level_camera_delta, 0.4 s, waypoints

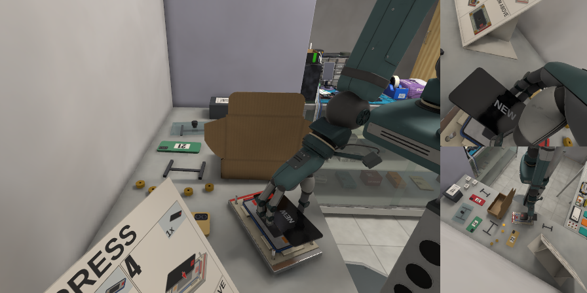R 140 368 378, -2 100 -6, -94 -4 -34, 66, tips 13 8 125, 22 89 126, 3 90 126. Base. Camera 452, 0 49 87, 100 -1 0

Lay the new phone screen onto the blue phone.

R500499499500500500486t501507500i500495500m500497500 B545501519
